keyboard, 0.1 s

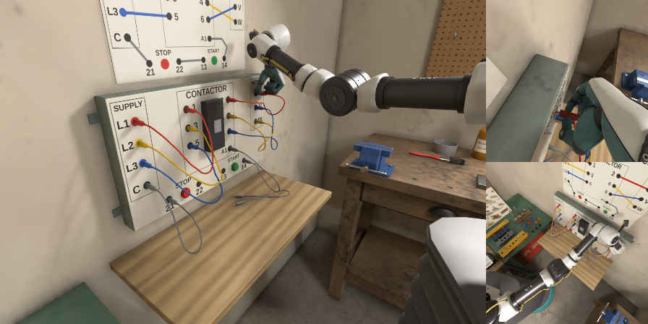R 61 173 1000, -48 87 10, 61 25 75, 2, tips 15 34 106, 18 57 109, 6 45 63, -10 43 56, -22 41 51. Base. Camera 549, -1 41 91, 100 2 0

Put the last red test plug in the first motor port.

> d3 f1 s2 e1 z6 thumb 0 -3 0 index -1 2 -1
